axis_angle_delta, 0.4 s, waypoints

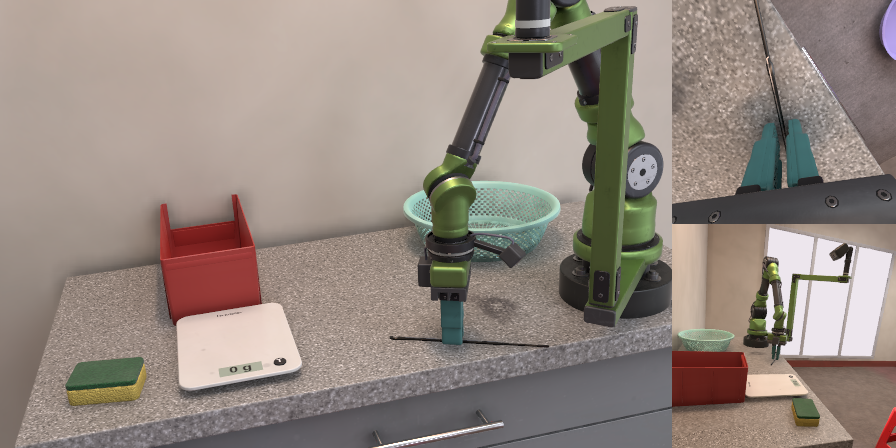R 171 250 17, 0 0 -100, -32 95 0, 12. Camera -221 1122 540, 52 -78 -34, -84 -53 -7

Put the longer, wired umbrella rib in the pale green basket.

position: 0.0 0.0 -0.3; rotation: 0.52 -0.83 -0.18 0.2
